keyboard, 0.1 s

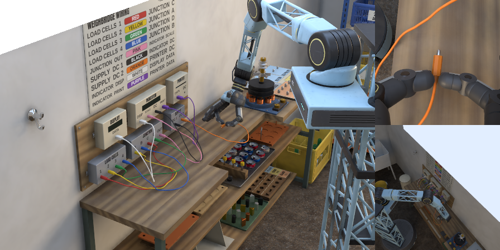R 187 1191 2362, -35 83 -43, -85 -9 52, 5, tips 0 -16 159, 30 94 177, 0 12 160, -30 105 172. Base. Camera 2041, 0 45 89, 100 -1 0

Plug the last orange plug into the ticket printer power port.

> a3 r8 e4 x5 thumb 0 -2 1 middle 0 3 2
